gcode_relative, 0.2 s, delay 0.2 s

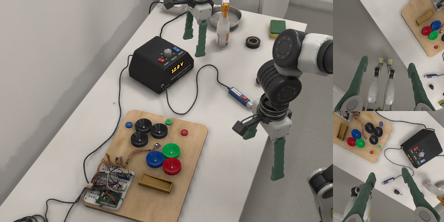R 489 -462 295, 7 0 -100, -1 -100 0, 83. L 512 10 290, 0 0 -100, 0 -100 0, 124. Camera 963 550 1169, -23 -64 -73, -93 37 -3

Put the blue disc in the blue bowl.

T1 G91 G1 X40.4 Y0.2 Z-24.7 A0.1 B-3.7 C-1.0 S39.8
